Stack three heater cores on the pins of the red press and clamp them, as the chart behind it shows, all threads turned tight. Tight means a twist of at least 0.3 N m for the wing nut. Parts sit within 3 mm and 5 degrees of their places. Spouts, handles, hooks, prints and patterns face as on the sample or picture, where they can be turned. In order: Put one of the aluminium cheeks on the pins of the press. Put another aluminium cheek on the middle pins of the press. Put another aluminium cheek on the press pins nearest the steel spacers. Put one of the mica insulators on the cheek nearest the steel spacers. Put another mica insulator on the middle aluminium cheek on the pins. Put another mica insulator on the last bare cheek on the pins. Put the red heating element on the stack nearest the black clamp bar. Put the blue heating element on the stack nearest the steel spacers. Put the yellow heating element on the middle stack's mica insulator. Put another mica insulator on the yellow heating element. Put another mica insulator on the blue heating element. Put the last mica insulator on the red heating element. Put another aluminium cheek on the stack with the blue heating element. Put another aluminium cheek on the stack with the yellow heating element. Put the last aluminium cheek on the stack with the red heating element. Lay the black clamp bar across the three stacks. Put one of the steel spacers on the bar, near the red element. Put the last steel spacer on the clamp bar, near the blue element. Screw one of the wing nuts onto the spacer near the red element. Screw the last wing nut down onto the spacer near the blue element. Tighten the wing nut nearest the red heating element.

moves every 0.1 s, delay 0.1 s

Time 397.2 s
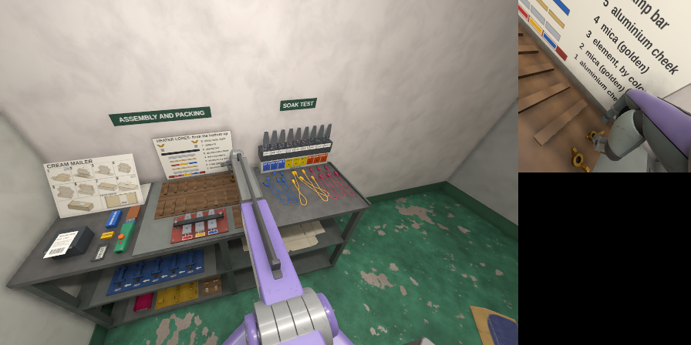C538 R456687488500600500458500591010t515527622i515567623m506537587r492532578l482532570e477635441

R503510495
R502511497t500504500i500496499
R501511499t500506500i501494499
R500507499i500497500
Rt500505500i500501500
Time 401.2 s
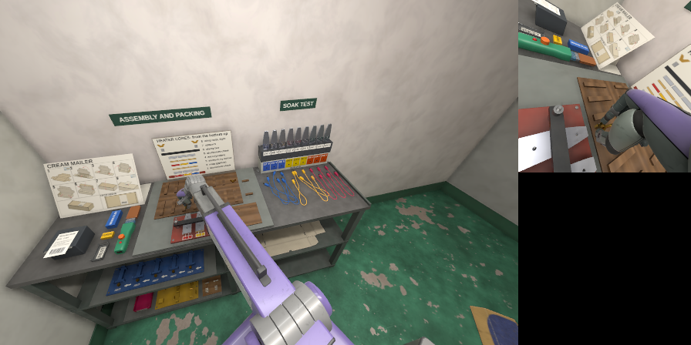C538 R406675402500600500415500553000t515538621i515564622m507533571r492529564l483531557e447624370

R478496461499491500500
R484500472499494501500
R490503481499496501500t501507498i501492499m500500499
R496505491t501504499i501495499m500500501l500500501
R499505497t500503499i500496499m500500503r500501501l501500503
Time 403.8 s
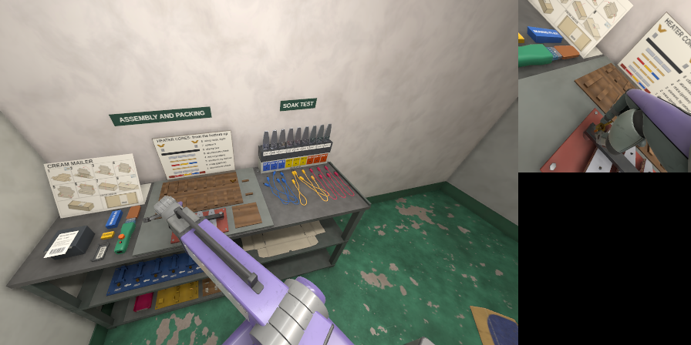C539 R396683387500600499468501595000t514536622i516563622m507533575r492530567l483531560e430631348

R501499502501538500500m500500497r500500496l500500498
R501499502501518499500m500500498
Ri501494499m500500498
hold
hold
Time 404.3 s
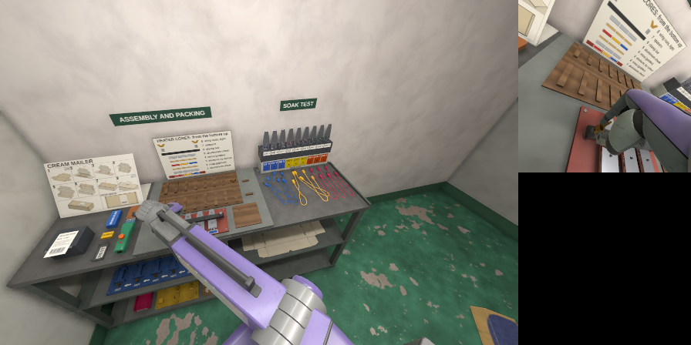C539 R396683387500600501512499599000t514536622i516562622m507533571r492529564l482531557e417631344

R501499501t502506498i500497499
R501497500t500501500i500501500m500500501r500500501
R500496499t500499500r500500501
R500496498i500501500r500500499
R499496497t501499499i500501500r500500499
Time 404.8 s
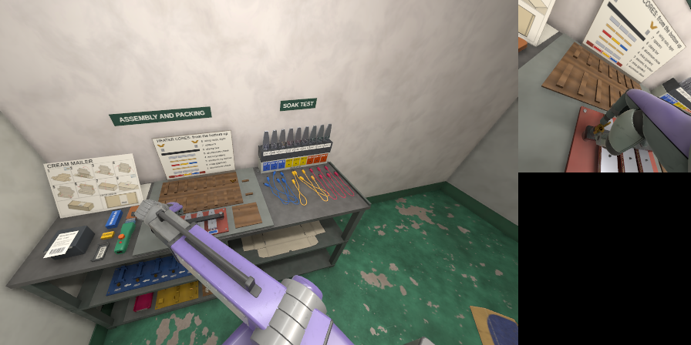C539 R396682387500600501512499599000t513534623i516563622m507533571r492529565l482531557e417631344

R499497496i500501500
R503497495499497500500t501494500i500505500m500500501r500500501l500500501
R508498494499494500500t501489500i499512501m500501503r500499505l500501504
R512499493500492501500t501486500i499518500m500500508r499499506l500500508
R513499492500492501500t501490500i499517500m500501506r499501508l500501509
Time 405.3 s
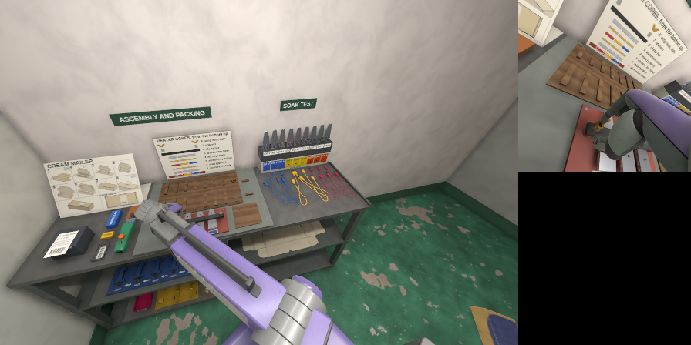C538 R399678386500600500508500600012t514526622i516573623m507533573r493529568l482531560e420626344

R512499491500491500500t500495500i499512499m499502510r499502507l500501507
R510499491500491500500i499506499m499503508l500501506
R508500491500492500500i499501500m500502507r500501503
R506500492500492500500i499497500r500501502
R504500492500492500500i499494500
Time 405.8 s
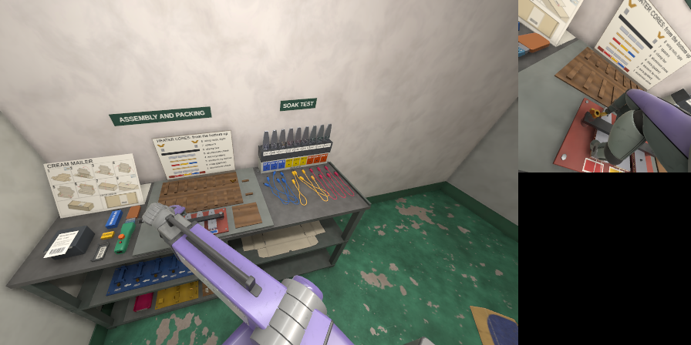C539 R401682380500600500492500600030t515519622i515590622m506536586r492531577l482532569e427630339

R502499492500492500500i500492501
R501499492500492500500i501492501
R498499493500491500500i501492501
R496500495500491500500i501493500
R495499497500491500500i501494500
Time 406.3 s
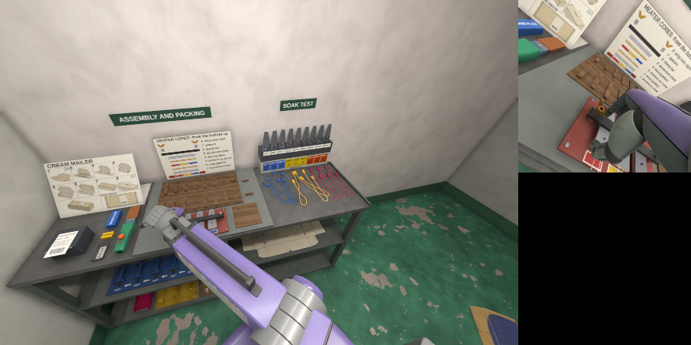C539 R401682377500600500478500598026t515519622i514583623m507536587r492531578l482532570e431630336

R494499498499492501500i502495500
R493499499499492501500
R492500501500491500500
R492500503500491500500
R492500504500491500500
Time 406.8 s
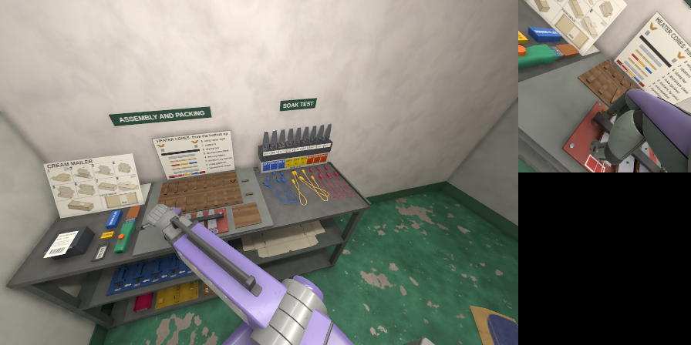C539 R398682377500600500465500594023t515519622i515577623m507536587r492531578l482532570e431630337

R494499506500491501500i501502501
R496499508500492501500i501504501
R497499509500492500500i500506500
R499499509500492500500i500507500
R501499509500491500500i499507500
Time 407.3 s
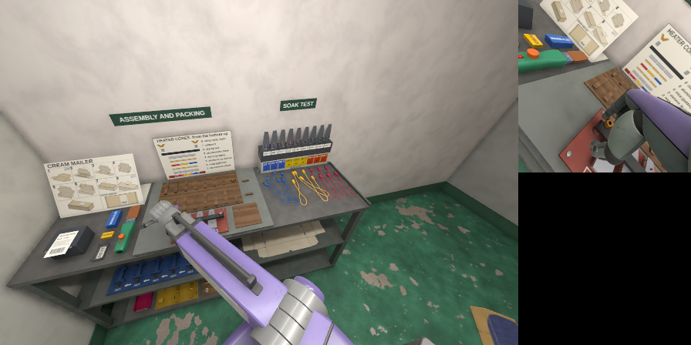C539 R395682380500600500452500588023t515519622i516577623m507536587r492531578l482532570e431630341

R504499510500492501500
R505499509500492501500i499505499
R507500508500492500500i499503499
R509500508500492500500
R510499507500491500500
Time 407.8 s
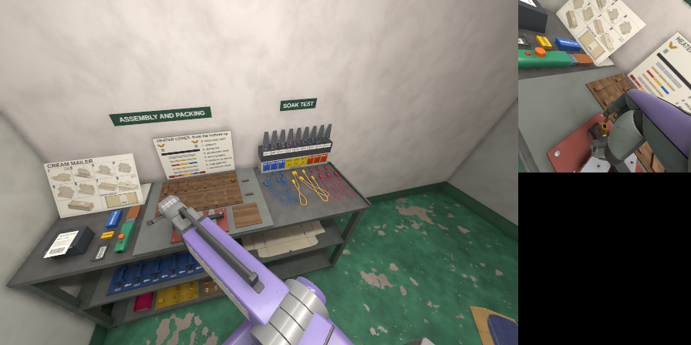C539 R397682384500600500439500579026t515519622i516584623m507536587r492531578l482532570e435630348

R512499506500492500500i499499500
R512499504500492500500i499497500
R513499503500492500500
R512499501500491500500i500496501
R512499499500492500500
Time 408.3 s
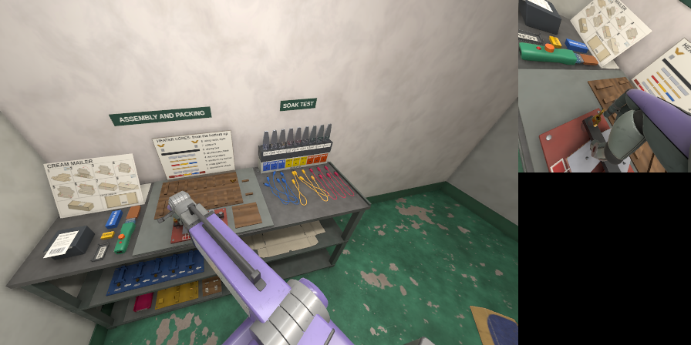C539 R402682386500600500430500571026t515519622i514582622m507536587r492531578l482532570e441630351

R511500498500492500500i500497501
R510500497500492500500i500497500
R508500496500491500500i500497500
R507499495500491500500i500497500
R505499494500492500500
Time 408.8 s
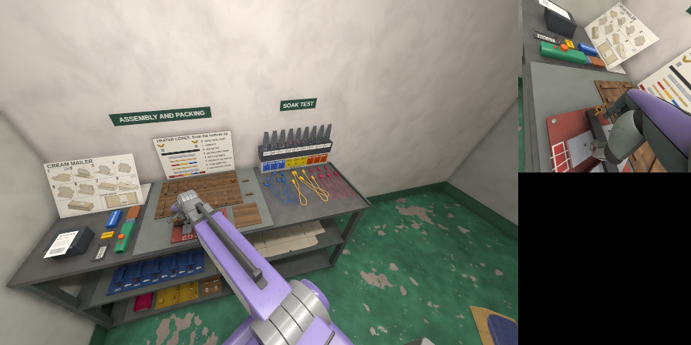C539 R406682385500600500419500559023t515519622i515577623m507536587r492531578l482532570e447630352

R503499494500492500500
R500499494499492500500
R498499494499492500500
R497500494500492500500
R495500494500491501500
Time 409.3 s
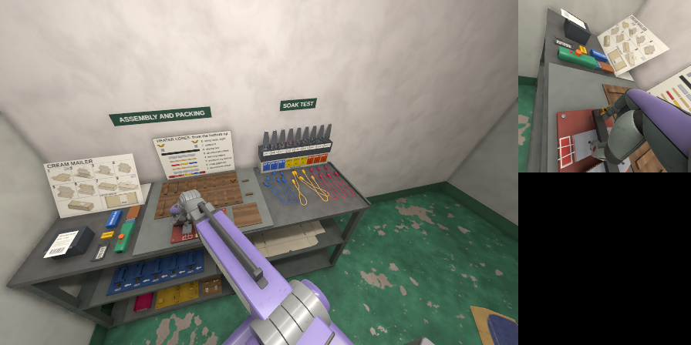C539 R406682382501600500413501549022t515519622i515576623m507536587r492531578l482532570e448630353

R494500495500491501500
R492499497500492500500i501500500
R492499498500492500500
R491499500500492500500
R492499502500491500500i501503500
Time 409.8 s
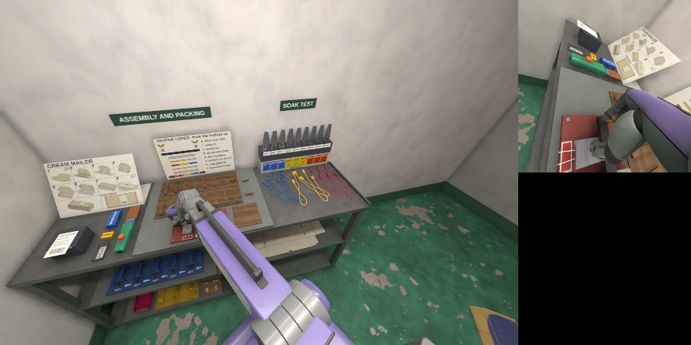C539 R403682380500600500407500536021t515519622i515573623m507536587r492531578l482532570e446630354

R493499504500491500500i500504500
R494499505499491501500i500506500
R495500507499492501500
R496500508500492500500i500506500
R497500510500492500500
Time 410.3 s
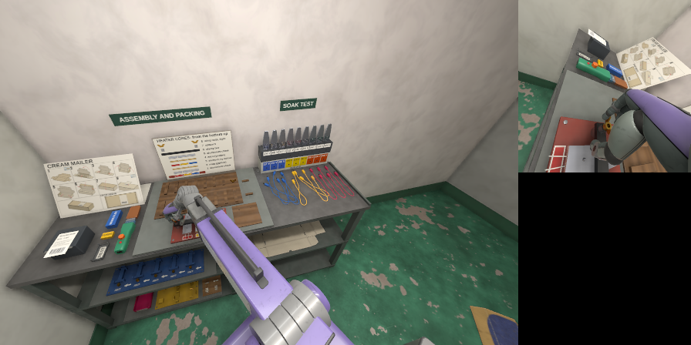C539 R399682383500600500402500522022t515519622i516576623m507536587r492531578l482532570e444630360

R500499511500492500500i499504500
R502499511500492500500
R504499511500492500500i498502500
R504499512500492500500i499500500
R506499511500492500500
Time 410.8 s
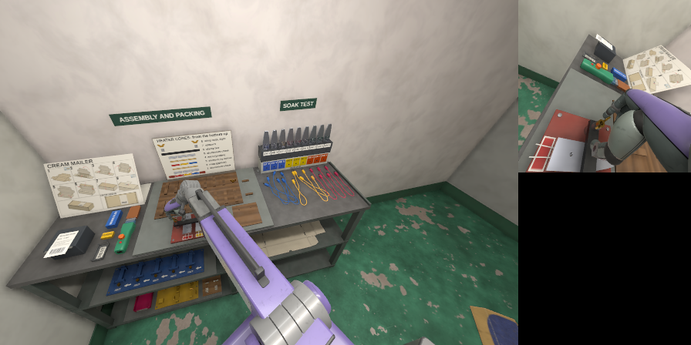C539 R399682388500600500400500509024t515519622i515580623m507536587r492531578l482532570e443630368

R507499510500492500500i499498499
R509499509500492500500i499497499
R510499507500492500500
R510499505500491500500i500496500
R510499504500491500500i500496500
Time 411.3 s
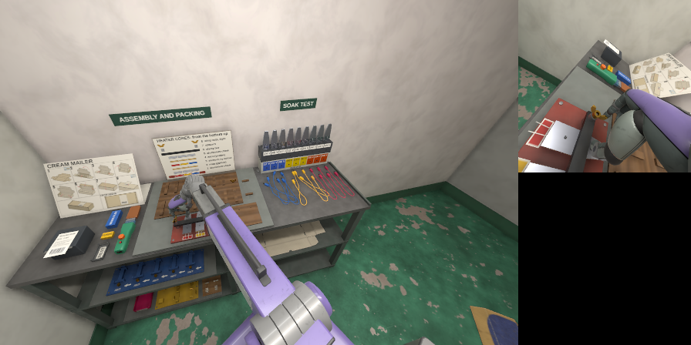C538 R405679394500600500400500494024t515519622i514579622m507536587r492531578l482532570e447627378

R509499502500492500500i500495500
R508499500500493500500i500494500
R506500499500495500500
Ri501495501
hold
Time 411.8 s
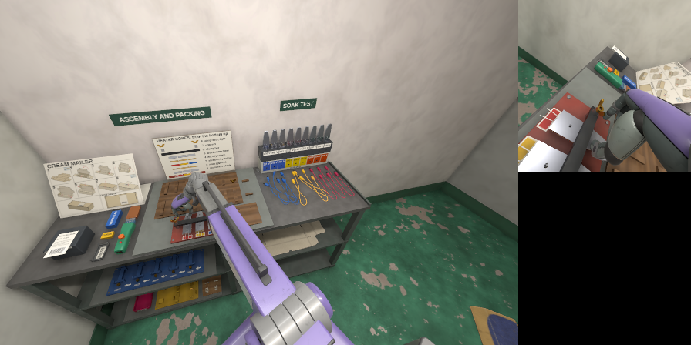C538 R408679394500600500401500484022t515519622i514576623m507536587r492531578l482532570e448627381

R501499499
hold
Ri501498500
R502499498500497500500
R504499497500494500500i501499500
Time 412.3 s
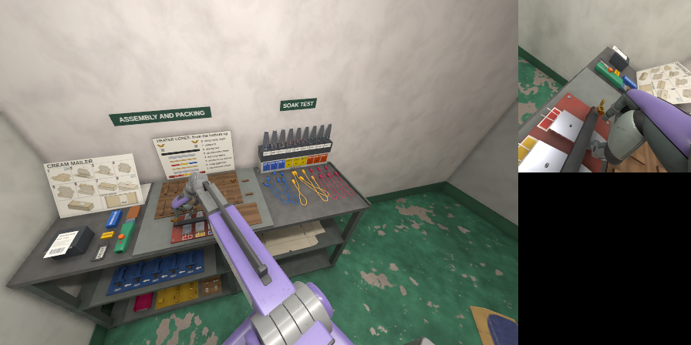C538 R408679394500600500401500483021t515519622i515574623m507536587r492531578l482532570e448627381

R505499495500492500500i501500499
R504499493500492500500i501500499
R502499492500492500500i501501499
R500499491500491500500
R498499491500491500500i500501499
